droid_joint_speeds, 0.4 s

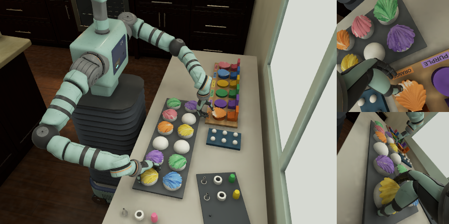R joints -19 71 7 100 126 -61 -49, 338 -456 891, 8 6 -99, 65 75 10, 71, tips 13 -4 104, 18 79 105, 3 81 105. L joints 79 9 -71 55 97 -95 -69, 551 -27 911, 66 22 -72, 66 29 69, 28, tips 13 -19 105, 18 -59 105, 3 -61 105. Torso joints 301. Base. Camera 560 -1071 1811, -16 73 -66, 98 21 -1

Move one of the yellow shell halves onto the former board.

[-0.04, 0.12, 0.08, 0.10, 0.08, 0.00, 0.15, 0.30, 0.000, 0.000, 0.000, 0.000, 0.000, 0.000, 0.000, 0.000, 0.000, 0.10, 0.14, -0.01, 0.23, 0.19, -0.06, 0.17, 0.58, 0.000, 0.000, 0.000, 0.000, 0.000, 0.000, 0.000, 0.000, 0.000, 0.001, 0.000, 0.000, 0.000]
